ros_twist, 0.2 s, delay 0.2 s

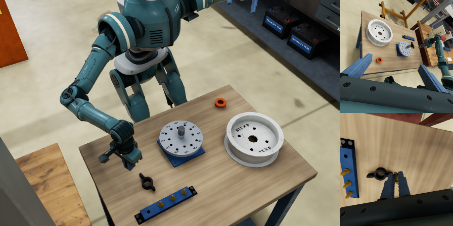R 455 -479 107, -2 2 -100, -98 -19 1, 10. L 326 237 428, 49 -64 -59, -49 -76 43, 110. Base. Camera 1050 -805 1137, -50 44 -75, 66 75 0

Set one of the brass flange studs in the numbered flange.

right_twist: {linear: {x: 0.008, y: 0.048, z: 0.025}, angular: {x: -0.34, y: -0.21, z: 0.94}}
right_gripper: {position: 0.000}
left_twist: {linear: {x: 0.000, y: 0.000, z: 0.000}, angular: {x: 0.00, y: 0.00, z: 0.00}}
left_gripper: {position: 0.110}
cmd_vel: {linear: {x: 0.000, y: 0.000}, angular: {z: 0.00}}
